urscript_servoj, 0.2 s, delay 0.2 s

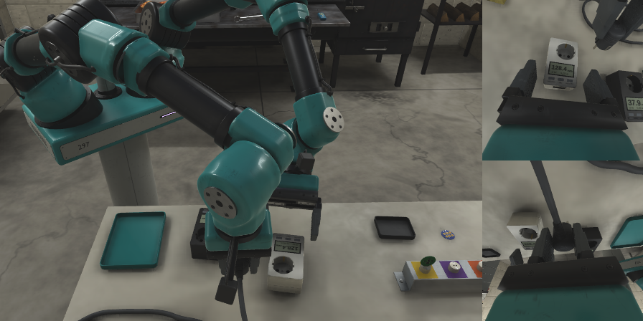R joints -10 68 46 -13 76 -127, 805 -138 882, -13 10 -99, -61 -80 0, 35. L joints -6 61 74 86 24 54, 796 -11 860, 58 -67 -47, -75 -66 0, 82. Camera 1129 -395 1381, -63 51 -59, 64 77 -1
servoj([-0.1710, 1.1869, 0.8087, -0.2314, 1.3271, -2.2201]) # right
rq_move(159) # right
servoj([-0.1105, 1.0611, 1.2933, 1.5015, 0.4113, 0.9406]) # left
rq_move(33) # left

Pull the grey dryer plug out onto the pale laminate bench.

servoj([-0.1493, 1.2062, 0.8429, -0.2362, 1.2757, -2.2437]) # right
rq_move(255) # right
servoj([-0.1048, 0.9124, 1.4242, 1.4540, 0.4178, 0.9875]) # left
